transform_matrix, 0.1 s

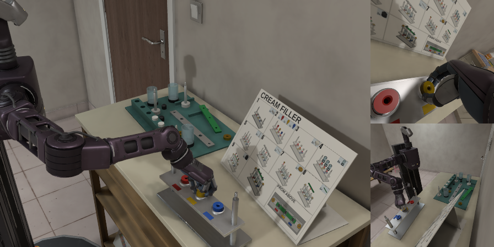R 560 -388 105, 0 0 -100, 90 -43 0, 22, tips 13 21 105, 20 56 105, 6 55 105, -8 36 47, -18 35 43. Base. Camera 317 -1225 862, 20 83 -52, 97 -23 -1
matrix: 0.426 0.905 0.002 0.560 0.905 -0.426 0.002 -0.388 0.003 0.001 -1.000 0.105; gripper: 0.022; thumb: 0.013 0.021 0.105; index: 0.020 0.056 0.105; middle: 0.006 0.055 0.105; ring: -0.008 0.036 0.047; little: -0.018 0.035 0.043
base: 0.000 0.000 0.000

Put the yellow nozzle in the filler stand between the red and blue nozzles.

matrix: 0.426 0.905 0.000 0.560 0.905 -0.426 0.003 -0.387 0.003 -0.002 -1.000 0.103; gripper: 0.028; thumb: 0.013 0.018 0.105; index: 0.020 0.060 0.106; middle: 0.006 0.059 0.105; ring: -0.008 0.035 0.048; little: -0.018 0.034 0.043
